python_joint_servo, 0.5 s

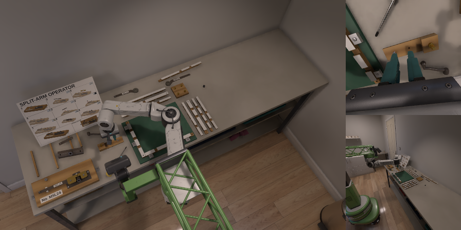R joints 28 91 -92 88 -89 87 -113, 817 158 932, 0 0 -100, 12 99 0, 20. Torso joints 365. Base. Camera 33 221 2460, 44 -25 -86, -45 -89 4
arm.servo_j([0.485, 1.585, -1.614, 1.529, -1.551, 1.527, -1.981])
arm.gripper.move(0.020)
torso.move(0.365)
base.move(0.000, 0.000, 0.000)

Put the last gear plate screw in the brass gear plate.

arm.servo_j([0.536, 1.548, -1.649, 1.496, -1.590, 1.486, -2.163])
